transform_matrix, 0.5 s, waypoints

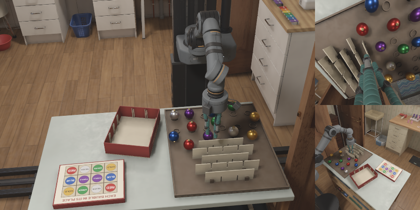R 649 -25 119, -1 0 -100, -94 -34 1, 28. Base. Camera 1797 -290 1164, -79 3 -61, 7 100 -4
matrix: 0.344 -0.939 -0.008 0.649 -0.939 -0.344 -0.002 -0.025 -0.001 0.008 -1.000 0.119; gripper: 0.028
base: 0.000 0.000 0.000

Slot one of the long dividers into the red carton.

matrix: -0.007 -1.000 -0.001 0.683 -1.000 0.007 -0.001 0.037 0.001 0.001 -1.000 0.103
